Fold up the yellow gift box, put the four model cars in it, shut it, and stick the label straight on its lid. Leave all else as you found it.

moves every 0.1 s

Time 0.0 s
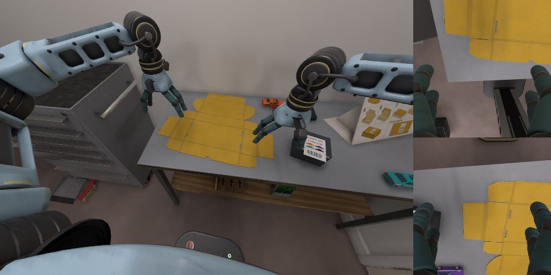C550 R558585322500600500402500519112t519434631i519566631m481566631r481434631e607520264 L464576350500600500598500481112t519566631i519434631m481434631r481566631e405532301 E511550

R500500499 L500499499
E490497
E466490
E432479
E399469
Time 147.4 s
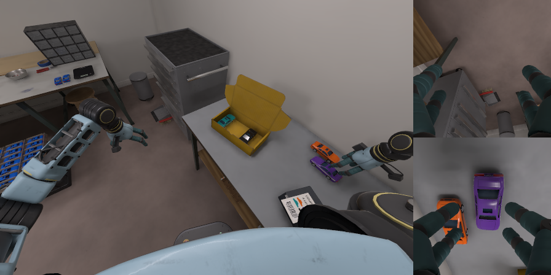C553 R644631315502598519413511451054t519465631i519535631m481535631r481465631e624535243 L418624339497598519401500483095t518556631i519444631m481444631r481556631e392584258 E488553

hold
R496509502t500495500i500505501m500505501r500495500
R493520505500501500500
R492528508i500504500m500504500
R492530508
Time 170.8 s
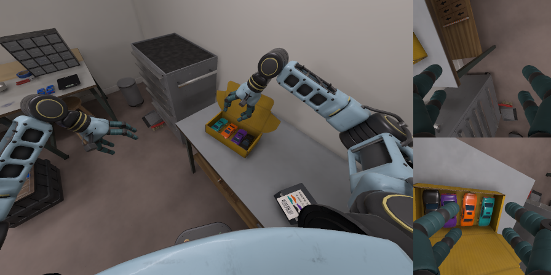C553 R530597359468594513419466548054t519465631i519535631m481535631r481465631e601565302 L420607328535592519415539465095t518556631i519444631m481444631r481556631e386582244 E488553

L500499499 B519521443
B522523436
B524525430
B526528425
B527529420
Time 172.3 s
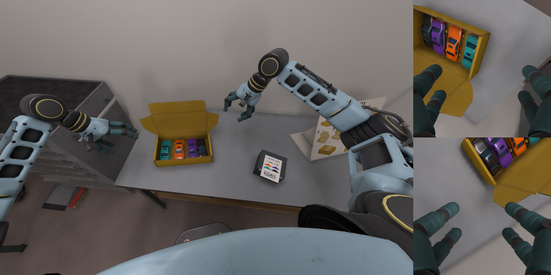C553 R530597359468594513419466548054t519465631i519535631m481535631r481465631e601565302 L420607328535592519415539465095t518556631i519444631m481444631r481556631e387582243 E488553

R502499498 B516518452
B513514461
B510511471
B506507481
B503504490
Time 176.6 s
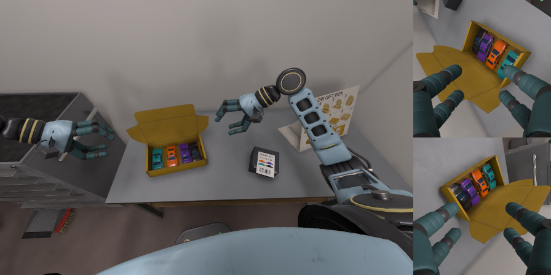C553 R518590337429571497431432523055t519464631i519536631m481536631r481464631e598591288 L420590315565571527447568450044t518531631i519471631m481471631r481528630e381580229 E488553

Lt500503500
R501500499
hold
hold
hold
R474520489502494491500 L496502510500497494500
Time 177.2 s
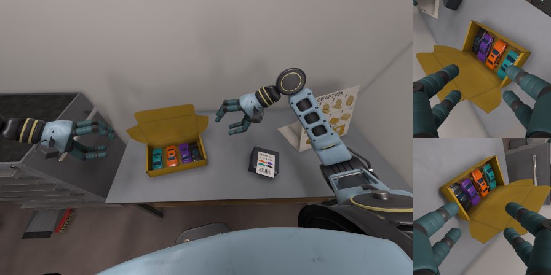C553 R518590336429571497431432523055t519464631i519536631m481536631r481464631e598591288 L420590315565571527447568450054t518536631i519465631m481464631r481536631e381580229 E488553

R449541479505488481500 L493504521501494488500
R433557470508484473500 L494506532501491484500
R431562466509483470500 L497508537501491482500
R434563464510483470500 L502507538502491483500
R436563464510483470500 L506506536502492483500
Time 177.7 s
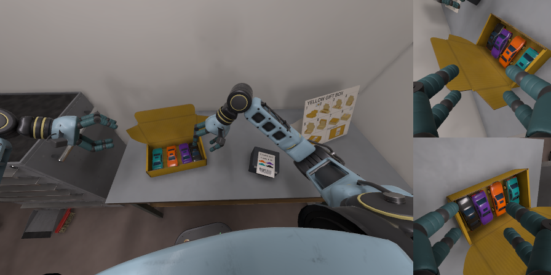C553 R496611326457590492410457503055t519464631i519536631m481536631r481464631e581594297 L419592326575556534467577446055t518536631i519465631m481464631r481536631e385586235 E488553

R433561471510484472500 L508506536502492483500
R428559478509485474500 L507506538502491482500
R422555488508487476500 L507507540501491482500
R423552494507489479500 L509509539501491482500
R444546498506492485500 L520513530502493485500
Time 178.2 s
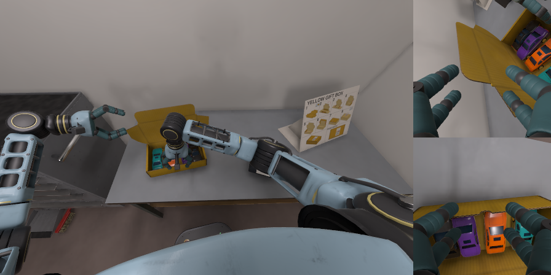C553 R468635319493600496402493481055t519464631i519536631m481536631r481464631e545592303 L421594342582536543492583445055t518536631i519465631m481464631r481536631e393592245 E488553

R469540499 L532519519502495488500
R490532500503494498500 L538521509502497492500
R500524500502491501500 L537520505503499495500
R501515500501486501500 L524515501510502502500
R500508499501484501500 L511512498519505508500
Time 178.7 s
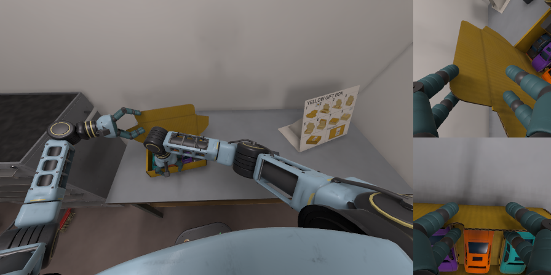C553 R460648319500600500405500470055t519464631i519536631m481536631r481464631e534591300 L433601348584525547504586449055t518536631i519465631m481464631r481536631e400599247 E488553

R500502499500487501500 L502509494526507514500
R500500499500492501500 L499508491529508516500
L500507489530509517500
L500508489530509517500
L499511489530509517500
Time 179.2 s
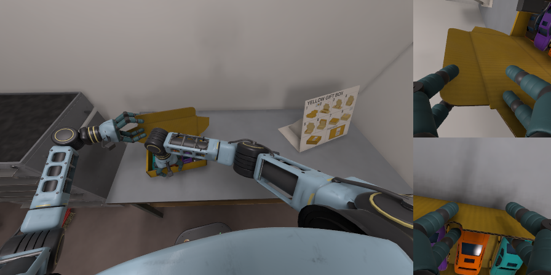C553 R460649319500600500409500459055t519464631i519536631m481536631r481464631e534590300 L433605345585524547481597485055t518536631i519465631m481463631r481536631e403602244 E488553

L498514490529508517500
L498518491527507516500
Rm500499501 L499521492523506514500m500503501r500503501
L500524493518504511500r500506501
L500527495512503508500m500507500r500510501
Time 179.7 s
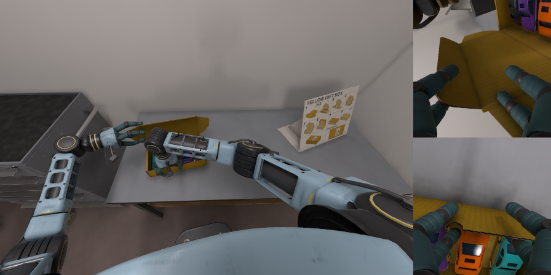C553 R460649320500600500409500459055t519464631i519536631m481536631r481464631e534590300 L433611342585523547463591521055t518536631i519465631m481456631r481528630e405605241 E488553

Rm500499500 L501529497m500511500r500512501
L502529500501500502500m500515500r500512501
L502528504m500520500r500510500
L501525506497499500500m500523500r500502500
L501518506m500524500r500497500
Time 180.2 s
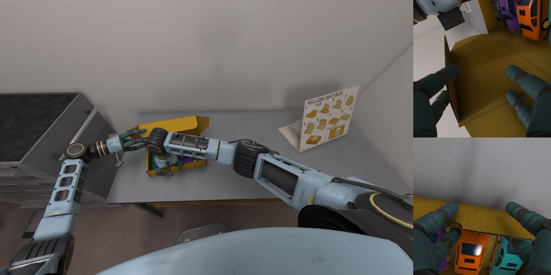C553 R460649320500600500409500459055t519464631i519536631m481536631r481464631e534590300 L432621342585523548461588526055t518536631i519465631m481454631r481539631e407606242 E488553

R501499499500501500500 L500510503m500524499r500497500
R501497499500508500500 L493502499495499500500m500524498
R503491499500516501500m500500499 L486494495493499500500m500522497e488492498
R515474499499518505500 L480490492491499499500m500519497
R531459500497516511500 L478488490491499499500
